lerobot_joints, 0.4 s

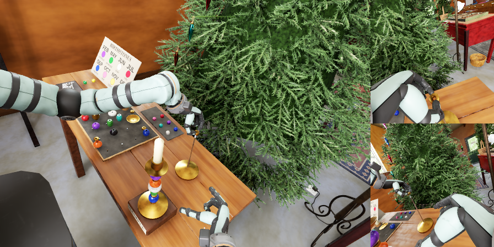R joints 4 40 -9 111 98 -49 43, 433 -175 184, 0 93 -37, 100 0 0, 61, tips 13 -11 103, 13 89 104, 5 36 63. L joints 51 12 -28 82 52 -93 91, 578 -3 199, 0 -47 -88, -98 -17 10, 7, tips 15 -24 91, 15 -51 92, 5 -37 56. Torso joints 360. Base. Camera 172 -323 662, 56 52 -64, 76 -63 15
{"right_j1.pos": 4.2, "right_j2.pos": 39.6, "right_j3.pos": -8.8, "right_j4.pos": 111.0, "right_j5.pos": 97.7, "right_j6.pos": -48.6, "right_j7.pos": 43.5, "right_grip.pos": 75, "right_thumb_x.pos": 12.8, "right_thumb_y.pos": -10.6, "right_thumb_z.pos": 103.2, "right_index_x.pos": 13.0, "right_index_y.pos": 88.8, "right_index_z.pos": 103.9, "right_middle_x.pos": 4.8, "right_middle_y.pos": 36.2, "right_middle_z.pos": 63.1, "left_j1.pos": 50.8, "left_j2.pos": 12.4, "left_j3.pos": -28.0, "left_j4.pos": 82.3, "left_j5.pos": 52.1, "left_j6.pos": -92.6, "left_j7.pos": 91.4, "left_grip.pos": 9, "left_thumb_x.pos": 14.8, "left_thumb_y.pos": -24.5, "left_thumb_z.pos": 90.5, "left_index_x.pos": 14.9, "left_index_y.pos": -50.9, "left_index_z.pos": 91.8, "left_middle_x.pos": 5.2, "left_middle_y.pos": -36.9, "left_middle_z.pos": 56.4, "t1.pos": 360.3, "forward.pos": 0.0, "left.pos": 0.0, "turn_left.pos": 0.0}

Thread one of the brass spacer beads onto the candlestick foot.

{"right_j1.pos": 4.1, "right_j2.pos": 39.5, "right_j3.pos": -8.8, "right_j4.pos": 110.9, "right_j5.pos": 97.8, "right_j6.pos": -48.6, "right_j7.pos": 43.3, "right_grip.pos": 75, "right_thumb_x.pos": 12.6, "right_thumb_y.pos": -10.3, "right_thumb_z.pos": 103.3, "right_index_x.pos": 13.6, "right_index_y.pos": 89.0, "right_index_z.pos": 104.2, "right_middle_x.pos": 4.8, "right_middle_y.pos": 36.2, "right_middle_z.pos": 62.9, "left_j1.pos": 50.4, "left_j2.pos": 12.4, "left_j3.pos": -28.6, "left_j4.pos": 81.8, "left_j5.pos": 51.4, "left_j6.pos": -91.2, "left_j7.pos": 91.1, "left_grip.pos": 6, "left_thumb_x.pos": 14.5, "left_thumb_y.pos": -25.5, "left_thumb_z.pos": 90.0, "left_index_x.pos": 15.7, "left_index_y.pos": -48.2, "left_index_z.pos": 90.7, "left_middle_x.pos": 5.2, "left_middle_y.pos": -37.0, "left_middle_z.pos": 56.6, "t1.pos": 360.8, "forward.pos": 0.1, "left.pos": -0.1, "turn_left.pos": 0.0}
